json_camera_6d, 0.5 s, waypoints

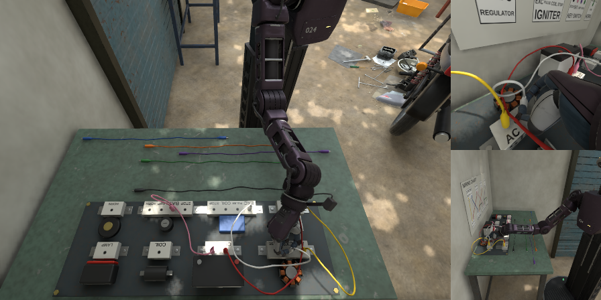R 162 256 547, 29 89 35, -86 40 -31, 1, tips 17 29 91, 16 48 92, 6 38 53, -8 37 47, -18 36 43. Base. Camera 636, 0 -56 -83
{"arm": {"position": [0.162, 0.256, 0.547], "rotation": [0.416, 0.217, -0.883, -0.862, 0.401, -0.308], "gripper": 0.001, "thumb": [0.017, 0.029, 0.091], "index": [0.016, 0.048, 0.092], "middle": [0.006, 0.038, 0.053], "ring": [-0.008, 0.037, 0.047], "little": [-0.018, 0.036, 0.043]}, "base": [0.000, 0.000, 0.000]}

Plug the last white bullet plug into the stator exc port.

{"arm": {"position": [0.163, 0.261, 0.556], "rotation": [0.416, 0.226, -0.881, -0.863, 0.405, -0.304], "gripper": 0.000, "thumb": [0.019, 0.054, 0.074], "index": [0.020, 0.025, 0.074], "middle": [0.006, 0.037, 0.053], "ring": [-0.008, 0.037, 0.047], "little": [-0.018, 0.035, 0.042]}, "base": [0.000, 0.000, 0.000]}
